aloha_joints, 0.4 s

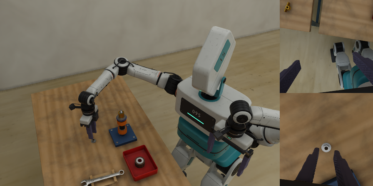R joints 114 59 -117 84 -77 85 -103, 499 -405 60, 0 0 -100, -82 -57 0, 36. L joints -2 133 44 115 -34 98 -132, 279 247 300, 0 0 -100, 0 -100 0, 128. Torso joints 274. Base. Camera 923 501 1129, -50 -59 -63, -76 65 0
[-0.041, 2.321, 0.762, 2.008, -0.598, 1.713, -2.303, 1.00, 1.987, 1.030, -2.048, 1.465, -1.345, 1.481, -1.806, 0.28, 0.274, 0.000, 0.000, 0.000]

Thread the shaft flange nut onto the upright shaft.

[-0.041, 2.321, 0.762, 2.008, -0.598, 1.713, -2.303, 1.00, 1.978, 1.032, -2.049, 1.467, -1.353, 1.467, -1.799, 0.28, 0.274, 0.000, 0.000, 0.000]
